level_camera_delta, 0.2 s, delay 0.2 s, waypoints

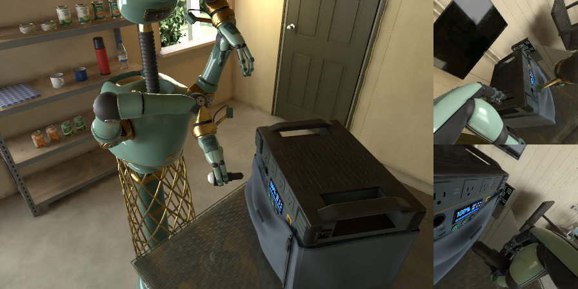R 15 524 614, 24 97 3, 12 0 -99, 25, tips 13 20 104, 17 58 105, 3 58 105. L 44 301 808, 0 100 0, -69 0 72, 81, tips 13 10 103, 18 -89 104, 3 -89 105. Camera 699, 0 57 82, 100 0 0

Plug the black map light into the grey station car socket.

R516498506500495499486t501513497i500492498m500496499
